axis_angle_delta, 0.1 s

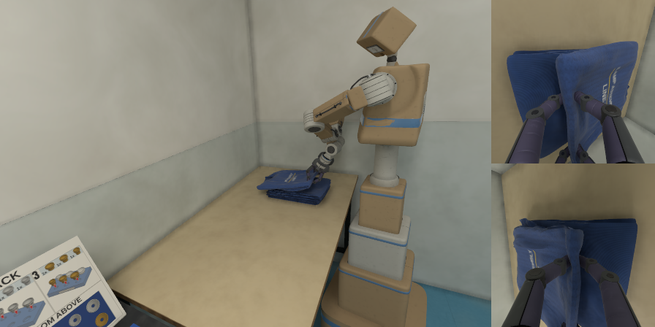R 383 -98 120, 54 -7 -84, -84 -10 -54, 0, tips 0 -7 146, 0 10 148. L 367 40 121, 54 -1 -84, 84 10 54, 3, tips 0 8 147, 0 -11 148. Base. Camera -150 1311 692, 58 -76 -31, -81 -58 -9

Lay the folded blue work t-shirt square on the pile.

right position: -1.7 -0.2 -1.3; rotation: -0.14 0.99 0.01 1.5; gripper: 0.0; thumb: 0.0 2.5 -1.5; index: 0.0 -3.8 -2.5
left position: -1.6 -0.2 -1.3; rotation: -0.14 0.94 0.32 1.5; gripper: 0.0; thumb: 0.0 -2.7 -1.6; index: 0.0 3.8 -2.4
base: 0.0 0.0 0.0
